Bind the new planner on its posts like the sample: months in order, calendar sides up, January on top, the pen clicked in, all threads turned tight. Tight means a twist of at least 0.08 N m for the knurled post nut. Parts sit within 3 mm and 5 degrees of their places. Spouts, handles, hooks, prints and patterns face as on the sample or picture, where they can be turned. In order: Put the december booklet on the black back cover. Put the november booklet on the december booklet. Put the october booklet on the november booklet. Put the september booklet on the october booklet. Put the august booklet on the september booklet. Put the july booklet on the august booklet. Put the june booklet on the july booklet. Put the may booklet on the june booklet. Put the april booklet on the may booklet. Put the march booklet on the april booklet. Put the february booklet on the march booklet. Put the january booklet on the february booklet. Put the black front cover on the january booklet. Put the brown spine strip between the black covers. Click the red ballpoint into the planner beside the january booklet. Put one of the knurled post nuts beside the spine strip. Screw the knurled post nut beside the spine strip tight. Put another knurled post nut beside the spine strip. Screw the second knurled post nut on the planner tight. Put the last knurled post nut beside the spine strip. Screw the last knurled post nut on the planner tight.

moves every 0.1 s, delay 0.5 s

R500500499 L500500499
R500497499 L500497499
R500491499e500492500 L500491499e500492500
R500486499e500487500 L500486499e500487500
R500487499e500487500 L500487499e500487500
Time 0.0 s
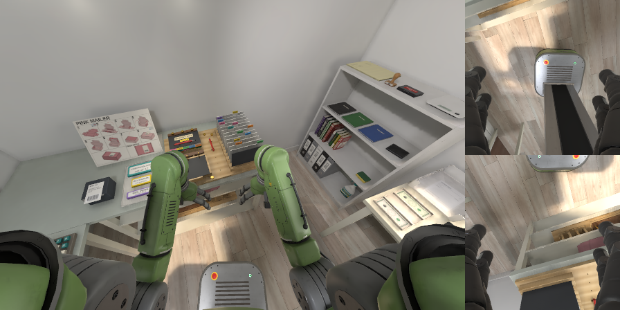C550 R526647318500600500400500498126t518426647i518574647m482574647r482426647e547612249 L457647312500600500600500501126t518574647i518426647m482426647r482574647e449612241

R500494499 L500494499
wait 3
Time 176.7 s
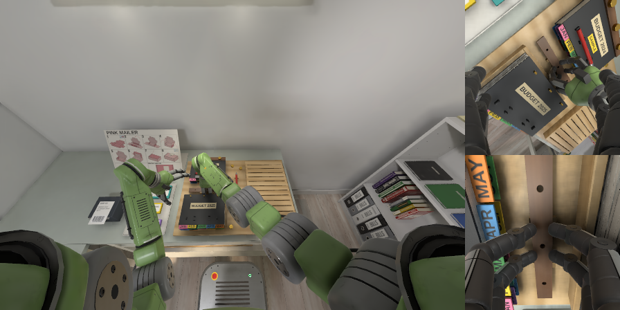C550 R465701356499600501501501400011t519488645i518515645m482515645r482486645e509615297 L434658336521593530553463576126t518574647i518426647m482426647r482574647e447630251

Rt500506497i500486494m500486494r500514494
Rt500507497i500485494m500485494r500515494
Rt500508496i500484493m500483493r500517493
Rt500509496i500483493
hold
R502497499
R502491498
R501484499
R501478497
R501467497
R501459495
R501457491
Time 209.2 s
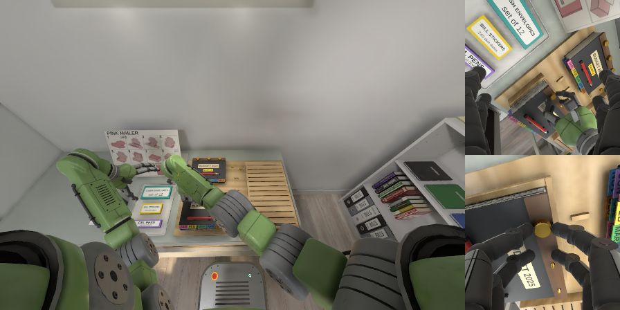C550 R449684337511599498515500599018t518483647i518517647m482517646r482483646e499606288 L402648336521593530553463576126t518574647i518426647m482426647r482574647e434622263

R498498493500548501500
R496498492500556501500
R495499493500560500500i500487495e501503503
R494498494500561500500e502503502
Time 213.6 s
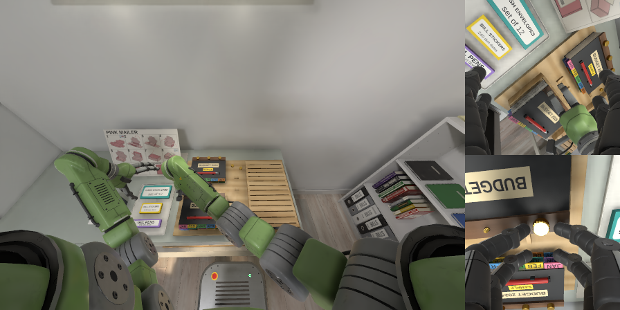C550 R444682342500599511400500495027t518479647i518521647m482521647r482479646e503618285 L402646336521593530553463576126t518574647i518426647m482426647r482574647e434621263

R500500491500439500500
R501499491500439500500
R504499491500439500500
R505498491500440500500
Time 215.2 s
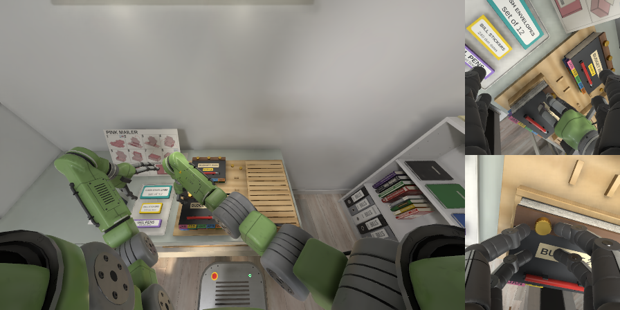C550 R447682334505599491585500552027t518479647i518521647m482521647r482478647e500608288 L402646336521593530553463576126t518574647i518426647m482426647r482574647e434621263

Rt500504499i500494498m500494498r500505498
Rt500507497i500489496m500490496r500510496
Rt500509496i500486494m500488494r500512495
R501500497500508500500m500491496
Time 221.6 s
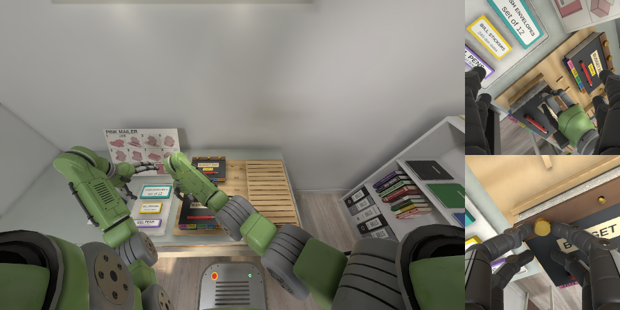C550 R443682334496599490593500464020t519482646i518518647m482517647r482482646e502613288 L402645336521593530553463576126t518574647i518426647m482426647r482574647e434620263

R499499506500556501500t500509496i500486495m500489496r500510496
R501499507500556500500t500510496i500486495m500492497r500508497
R502499507500556500500
R504498506500556500500
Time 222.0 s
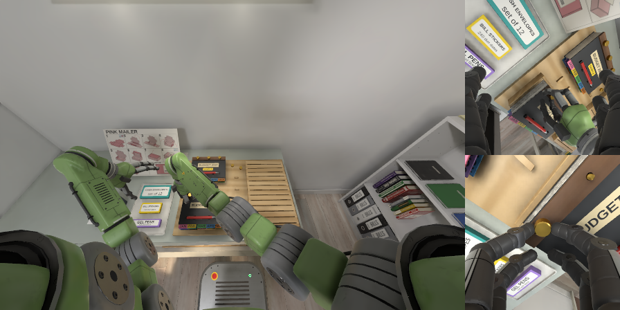C550 R441682336491599494552500415017t519484647i518517647m482513646r482485647e503616287 L402645336521593530553463576126t518574647i518426647m482426647r482574647e433620263

R506499505500556500500
R506499504500554500500
R506499503501548500500
R506499501501537500500
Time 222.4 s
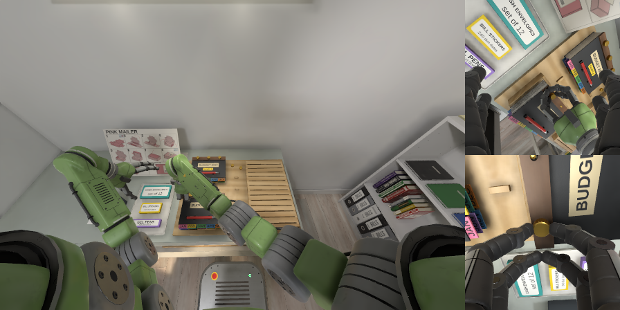C550 R440682339490599503474500403015t519484646i518515646m482505643r482492643e504618285 L402645336521593530553463576126t518574647i518426647m482426647r482574647e433620263

R504499500500521501500i500489496m500497499r500503499
Rt500508497i500491497m500499500r500501500
Rt500506498i500494499m500502501r500498501
hold
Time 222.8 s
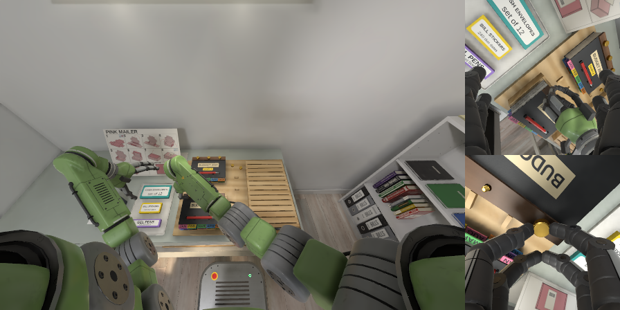C550 R442682342495599509414500450015t519484646i518515646m482505643r482492643e504619284 L402645336521593530553463576126t518574647i518426647m482426647r482574647e433620263

R501499499500502500500t500508497i500492497m500499499r500501499
R501499499500507500500t500506498i500494498m500501500r500499500
R502499499500511500500i500495498
R503499499500513500500
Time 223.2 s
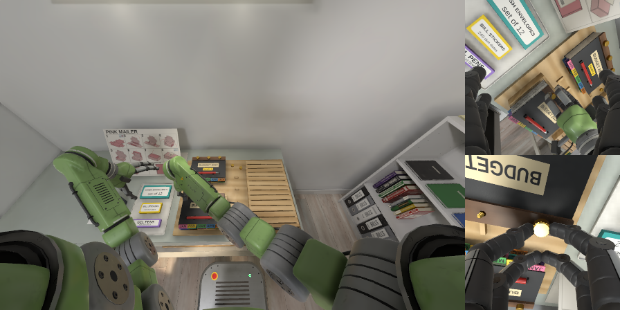C550 R443682342497599511403500474015t518484646i518515646m482506644r482492644e504619284 L402645336521593530553463576126t518574647i518426647m482426647r482574647e433620263

R503499499500512500500t500508497i500493498m500499500r500501500
R502499499500507500500i500492497m500498499r500502499
Rt500509497i500490497m500496499r500504499
Rt501510496i499489496m500496498r500504498
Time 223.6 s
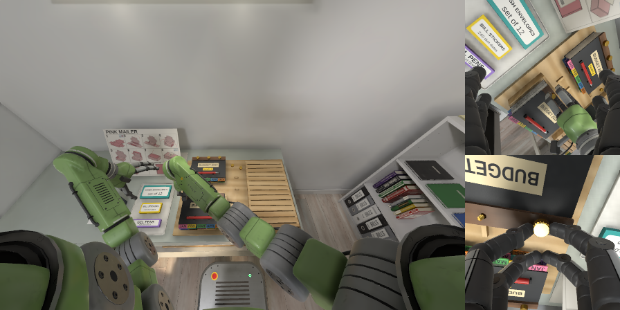C550 R444682342498599511402500482015t518484647i518515647m482507644r482491644e503619284 L402645336521593530553463576126t518574647i518426647m482426647r482574647e433620263

Rt501511496i499487496m500495498r500505498
R501499499501502500500t501515493i499482492m500490495r500510495
R502499499501507500500t500522489i499471485m500480489r500520489
R502499499500512500500t500526486i499466481m500476485r500524485
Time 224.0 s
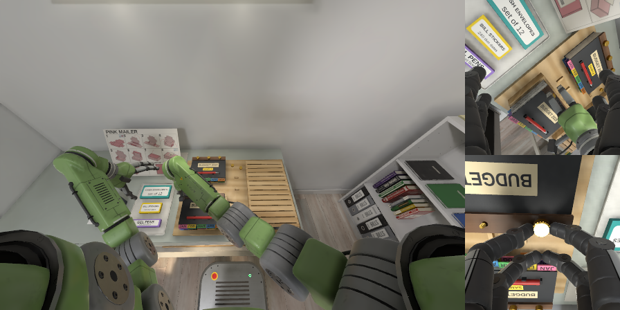C550 R444682342499599511400500493015t518484647i518515647m482505643r482492644e503619285 L402645336521593530553463576126t518574647i518426647m482426647r482574647e433620263

R503500499500516500500i499466481m500476485r500524486
R503500498500518500500i499467482r500524486
R503500498500518500500i499467482
R503500498500516500500i499467482
hold
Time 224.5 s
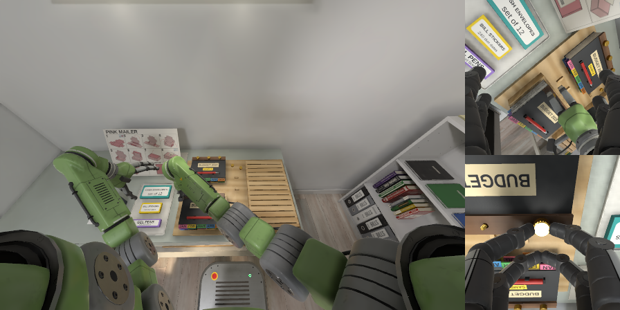C550 R445682343500599512400500500013t518485646i518514646m482504643r482493643e503619284 L402645336521593530553463576126t518574647i518426647m482426647r482574647e433620263

hold
R502499499500507501500
R502499499500513501500
R503500498500515500500
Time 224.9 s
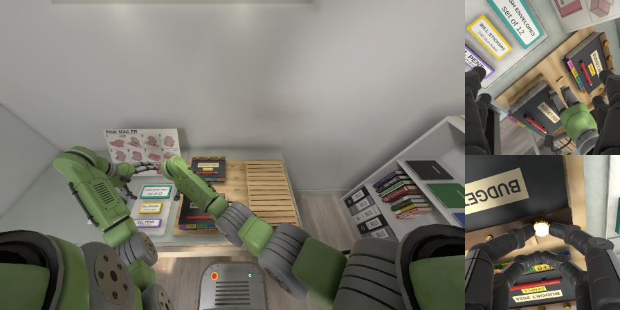C550 R446682342503599511404500526013t518485646i518514646m482503642r482493643e502618285 L402645337521593530553463576126t518574647i518426647m482426647r482574647e433620264

R502499498500514500500
R502500499500510500500t501525487i499467482
R501500499i499467482
Ri498467482
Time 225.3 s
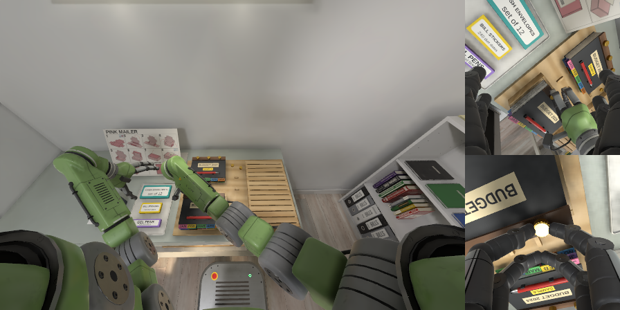C550 R446682342504599510407500537013t518485646i518514646m482503642r482493643e502618285 L402645337521593530553463576126t518574647i518426647m482426647r482574647e433620264

Ri498467482
R501500499500501500500i498467482
R501500498500507500500i498467482
R502500498500513500500i498467482
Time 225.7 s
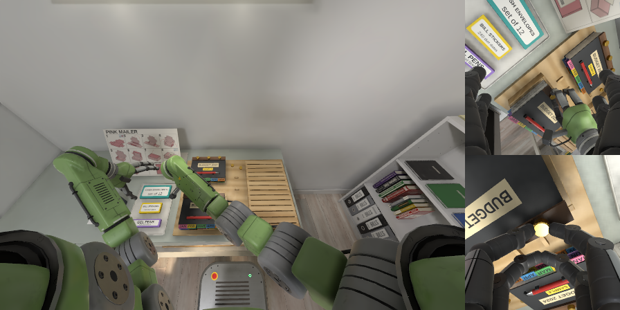C550 R447682342505599509413500549013t518485646i518514646m482503642r482493643e502618285 L402645337521593530553463576126t518574647i518426647m482426647r482574647e433620264

R502500497500515500500i498467482
R501499496500513500500t501519491i498474488m500482490r500519490
R500499496500508500500t500507498i499491497m500494497r500507497
Rt500499500i500501500m500501500r500499500
Rt500499500i500501500m500501500r500499500
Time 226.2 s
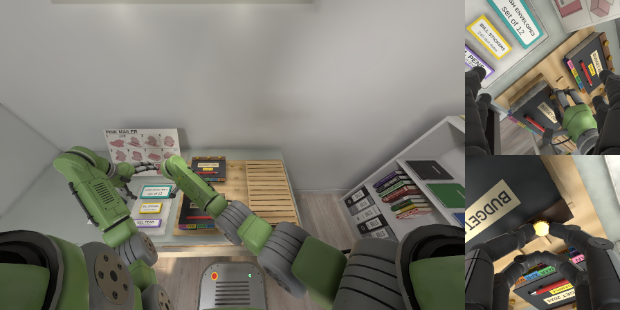C550 R447682342506599509418500557012t518485646i518514646m482503642r482493643e501618286 L402645336521593530553463576126t518574647i518426647m482426647r482574647e433620263

Rt501499500i500502500m500501500r500498500
Rt500499500i500502500m500502500r500498500
Rt500495500i500506500m500507501r500493501
Rt500494499i500507500m500512502r500491502
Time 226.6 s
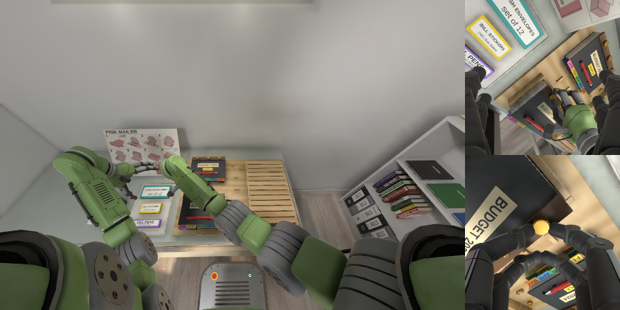C550 R448682341508599508426500567014t517484646i518514646m482504643r482493643e501617285 L402645336521593530553463576126t518574647i518426647m482426647r482574647e433620263

Rt501495500i500505500m500513503r500491503
Rt501500500i500503500m500510502r500493502
Rr500495501
Rm500503501
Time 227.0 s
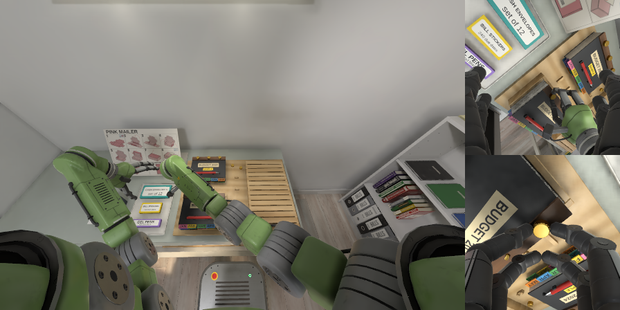C550 R447682341508599508426500567019t518482647i518517647m482506643r482490643e501617286 L402645336521593530553463576126t518574647i518426647m482426647r482574647e434620264

hold
hold
R502497499i500499500m500501500
R502491499
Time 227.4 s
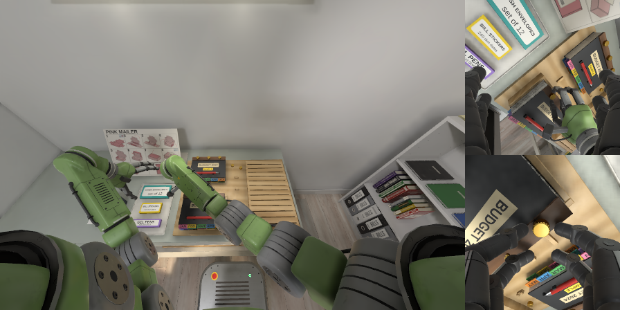C550 R447682341508599508426500567029t519477647i518522647m482519646r482481646e501617286 L402645336521593530553463576126t518574647i518426647m482426647r482574647e433620263

R502485500
R504481502500497500500
R509480505500493500500
R519484514500484500500
R529489524500475500500i500501500
R536492530500468500500
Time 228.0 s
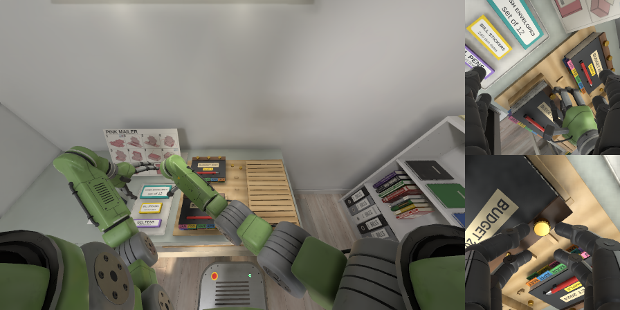C550 R448680341507599508426500567027t519478647i518522646m482522647r482478646e502617285 L402645336521593530553463576126t518574647i518426647m482426647r482574647e434620263

R540492534500465500500
R543492535500463500500
R542491535501462500500
R542490535501461499500
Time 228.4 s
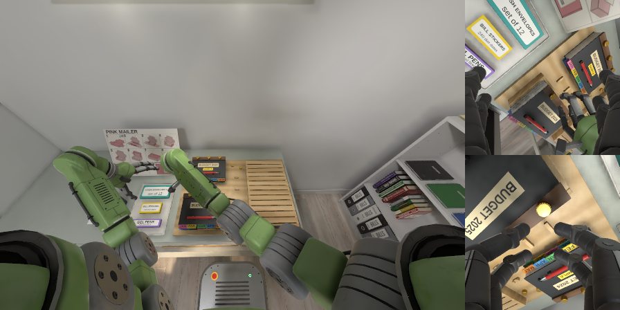C550 R453673346506599509415500553027t519478647i518521646m482522647r482478646e506618287 L402645337521593530553463576126t518574647i518426647m482426647r482574647e434620264

R542490535501462499500
R541491535500462499500
R541491535501462500500
R542491535501462500500
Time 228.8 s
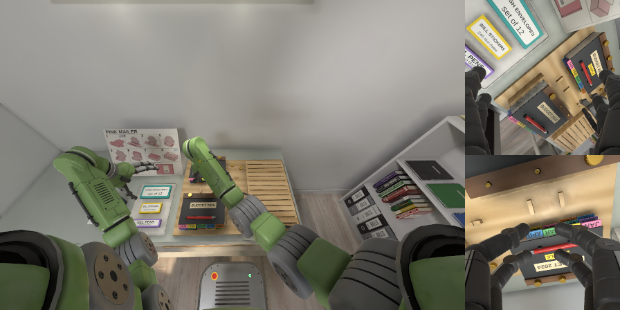C550 R467670359501599510401499512028t519478647i518522647m482522647r482478646e513619291 L402645336521593530553463576126t518574647i518426647m482426647r482574647e433620263

R542491534501463500500
R537491531500466499500
R532492527500471499500
R525493521501478500500
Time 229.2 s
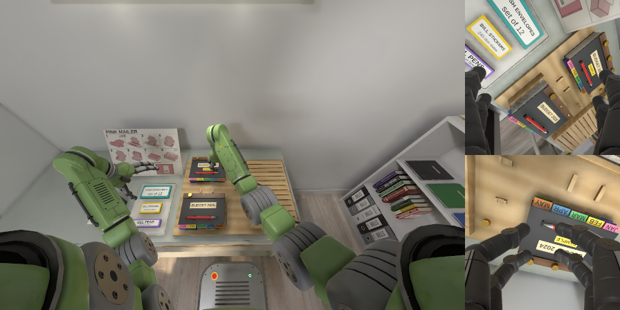C550 R484667374495599510409500458028t519478647i518522647m482522647r482478646e521615299 L402645336521593531553463576126t518574647i518426647m482426647r482574647e433620263

R519495514501484500500
R510497506501491500500
R504497501
hold
